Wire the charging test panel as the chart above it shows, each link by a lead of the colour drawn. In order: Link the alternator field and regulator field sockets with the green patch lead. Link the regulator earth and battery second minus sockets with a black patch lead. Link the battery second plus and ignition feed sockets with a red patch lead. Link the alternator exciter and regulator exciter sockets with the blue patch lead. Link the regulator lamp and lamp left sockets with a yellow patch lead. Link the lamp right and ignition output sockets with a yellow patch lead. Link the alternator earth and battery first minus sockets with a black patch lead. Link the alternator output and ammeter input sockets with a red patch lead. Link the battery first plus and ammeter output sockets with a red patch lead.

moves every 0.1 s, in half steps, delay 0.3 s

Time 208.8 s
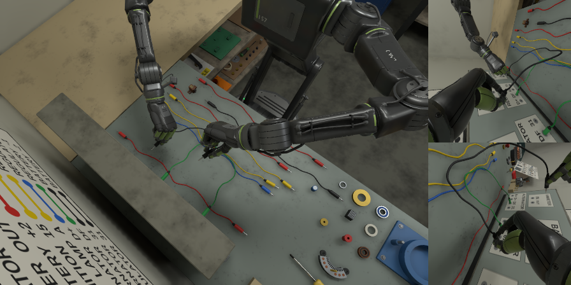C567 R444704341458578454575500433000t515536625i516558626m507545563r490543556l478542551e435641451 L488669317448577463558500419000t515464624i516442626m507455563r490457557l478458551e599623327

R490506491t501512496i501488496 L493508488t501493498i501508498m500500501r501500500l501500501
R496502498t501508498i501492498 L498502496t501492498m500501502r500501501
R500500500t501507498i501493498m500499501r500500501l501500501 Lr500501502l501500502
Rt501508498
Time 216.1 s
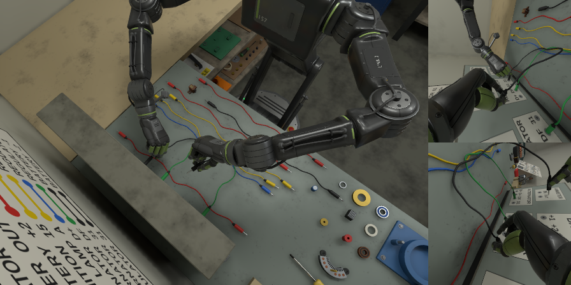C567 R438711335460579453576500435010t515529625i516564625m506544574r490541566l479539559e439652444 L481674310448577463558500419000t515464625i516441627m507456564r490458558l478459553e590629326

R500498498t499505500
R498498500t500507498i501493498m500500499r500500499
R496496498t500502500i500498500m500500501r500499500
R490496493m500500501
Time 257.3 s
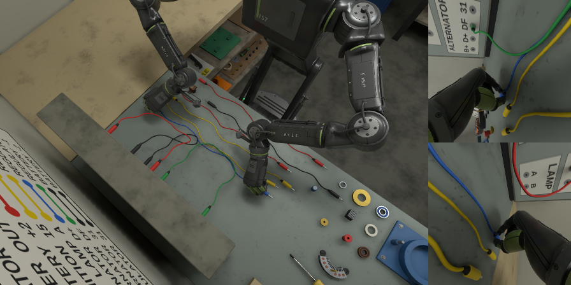C567 R428728393450577540437499423000t514538624i515561626m506544572r490540564l479539558e436654452 L533726302549576457564502577000t515463624i515440627m507456572r490460565l479461558e590654325

R502508506t502512496i503484495m500500497r500500497l500500498 L506508506t501488496i503517494m500500497r500500497l500500498
R502496506t502513496i503483494m500500497l500501498 L506498506t501487496i503518494m500500497l500500498
R504482508m500500497r500501498l500501498e498486502 L506484506i503519493m500500497r499499497l500499498
R508460506t501514495m500500497r500501498l500501498e496472504 L504460508t502486495m500500497l500499498
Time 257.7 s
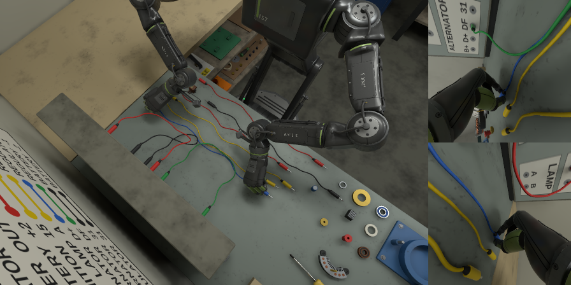C567 R428728393450577540437499423000t514538624i515561626m506544569r490540560l479540555e436654452 L533726302549576457564502577000t515463624i515440627m507456569r491460561l479460555e591654325

R512446505t501511496i502489496m500500497 L501446510t501489497i502513496m500500497
R510462503t500508498i501492498m500501498r500501499l500501499 L502462508t501492498i501508498m500499498r500499499l500499499
Rm500501500r499502500 Lm499500500r500498500l500499500
Rm500500501l500500501 Lt501491497m500500502l500500501
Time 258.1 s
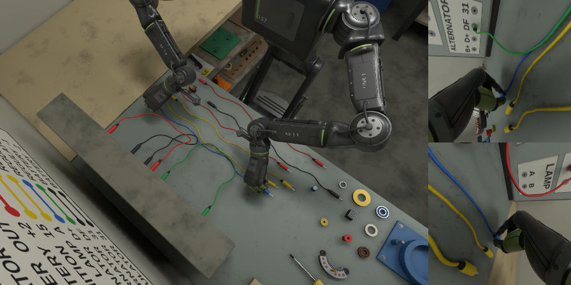C567 R428724393450577541437500423000t515537625i516559626m506544565r490541558l478541552e435651453 L533723303549576458564500577000t514464625i516442626m507456565r490459558l479460552e592652325

R500498500r500501501 Lr500500501
hold
hold
R506466504500496500500 L504468508500504500500e504476498
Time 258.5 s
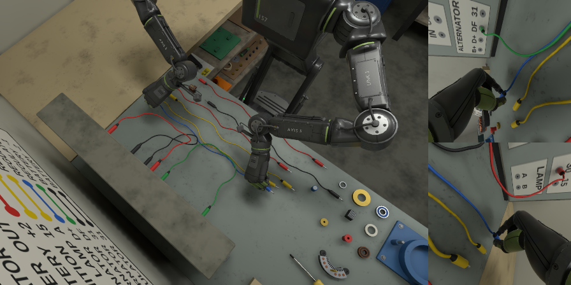C567 R429720394451577541437500423000t514537625i516560626m506545564r490542557l478542552e435648454 L533718304549576459564500577001t514464625i516442627m506456564r490458557l478459552e593650325

R512432507502490500500 L505436512500510500500e520460497
R519416513504480496500 L511420519504520498500i502510497
R525414519506470492500 L517418525506530494500
R529424528509466490500t501509497i502491497m500500501 L524428533510534493500
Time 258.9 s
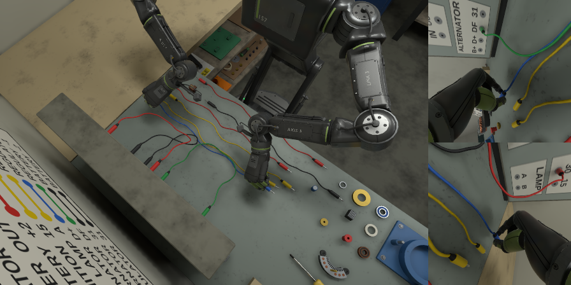C567 R430717393450577540438500422000t514537625i516560626m506544564r490543558l478541552e434647455 L533716305549576458565500576001t514464625i516441627m507455565r490458558l478459552e593648324

R530436534511468489500t501510496i502489496 L528440540515534491500t501489497i501511496
R534448540511470485500t501512496i502488496m500500499r500500499l501500499e501468564 L532450544517532489500t502488496i502513495m500500499r500499499l500500499
R536458544513470483500t501513496i501487496e502472568 L534458546519532489500t502486496i502514495m500500498r500499498l500499499
R538464546513468483500t502514495i502486495m500501498r499500498e507480566 L536464548520532491500t502485495i502514495
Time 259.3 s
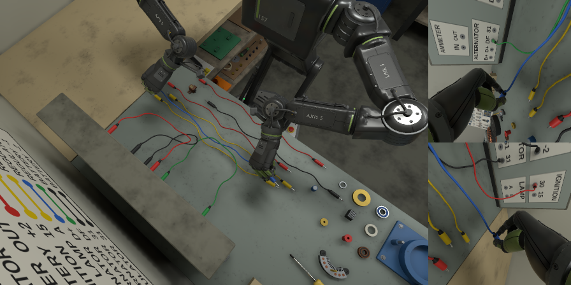C567 R434699397446578533455506411000t514537625i516559626m506544565r490543558l478541552e433637466 L536699310542577452579494561001t514464625i516442627m507455565r490458558l478459552e605639325

R540468544511470483500t502515495i503484494 L537466550518530493500t502484494i503516494
R540470538507470482500r500501499 L534470546518530495500
R538472530505468482500l500501500 L528472540518532497500t502485495
R535474514501468486500 L519474529516534501500
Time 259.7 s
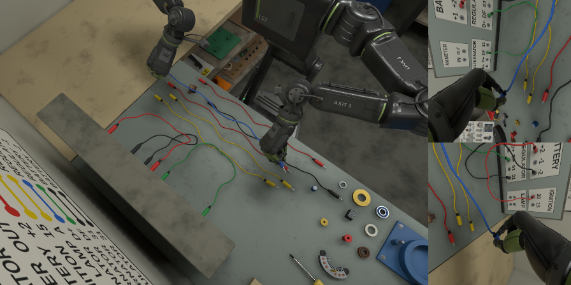C567 R442690406448581527479519404000t514537625i516559626m506545564r490542557l479541552e433631481 L542690320535581453591482537000t515464625i516442626m507455564r490457556l478458551e619635329

R530476498497466488500 L509476516512534505500
R525478477492466492500t501513496i501487496 L498480502508534508500
R520480461488468497500t501514495i501486495 L488482491503534512500t502486496i501514495
R517484445486468501500t502516495i502485495 L477484479497534514500t502485495i501516494
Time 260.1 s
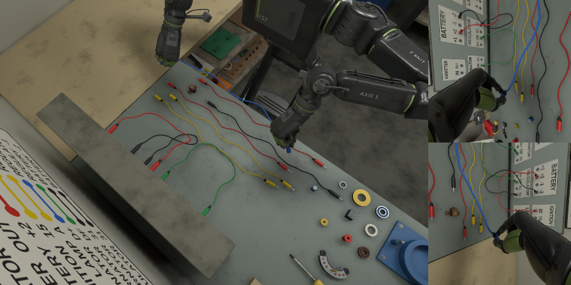C567 R451684412453586518505523403000t514537625i517559626m506545563r490543556l478542551e435631493 L548684329525586456597478511000t515464624i517442626m507455563r490457556l478458551e632635334

R513488435484468503500 L470488470493534516500t502484495
R510490424482468505500i503485494e494494462 L464492464493532518500
R510494416482470507500 L458496458491532518500i503515495
R511496406482470509500 L454500454489532515500e486498491
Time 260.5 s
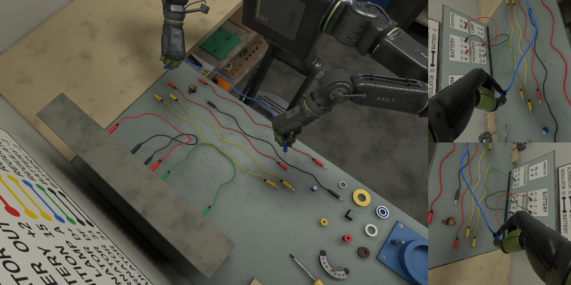C567 R455680403453588499530515406000t514537625i516559626m507545563r490543556l478542551e435631492 L544680327505588453598486485000t515464625i516442626m507455563r490457556l478458551e639637338

R509502400484470509500 L450502451489532515500e479494487
R509508398486472507500 L449506449491530514500
R511514400488472505500 L448514451493528510500
R515520401492474504500 L450518455496528508500
